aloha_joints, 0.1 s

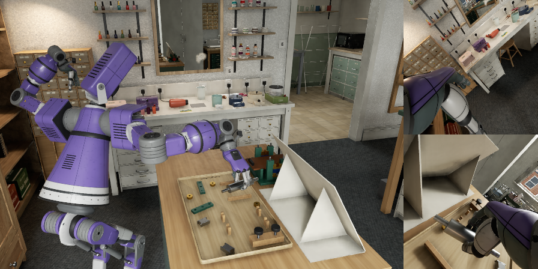R joints 116 142 -86 109 57 -96 98, 14 -676 965, 0 0 -100, -68 -73 0, 25, tips 16 27 124, 25 67 125, 9 67 125, -10 43 56. L joints 146 77 -62 112 84 -114 47, 402 380 1206, 0 0 -100, -94 -34 0, 96, tips 15 12 123, 21 -106 124, 4 -106 125, -13 -107 122. Torso joints 374. Base. Camera -980 -870 1580, 88 30 -37, 32 -95 -2
[2.551, 1.352, -1.089, 1.955, 1.474, -1.992, 0.824, 1.00, 0.015, 0.012, 0.123, 0.021, -0.106, 0.124, 0.004, -0.106, 0.125, -0.013, -0.107, 0.122, 2.018, 2.482, -1.494, 1.903, 0.999, -1.674, 1.706, 0.26, 0.016, 0.027, 0.124, 0.025, 0.067, 0.125, 0.009, 0.067, 0.125, -0.010, 0.043, 0.056, 0.374, 0.000, 0.000, 0.000]

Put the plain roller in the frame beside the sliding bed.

[2.548, 1.354, -1.090, 1.956, 1.474, -1.989, 0.823, 1.00, 0.015, 0.012, 0.123, 0.021, -0.106, 0.124, 0.004, -0.106, 0.125, -0.013, -0.107, 0.122, 2.006, 2.440, -1.450, 1.958, 1.016, -1.662, 1.643, 0.11, 0.020, 0.068, 0.104, 0.021, 0.047, 0.118, 0.005, 0.046, 0.115, -0.010, 0.043, 0.056, 0.374, 0.000, 0.000, 0.000]
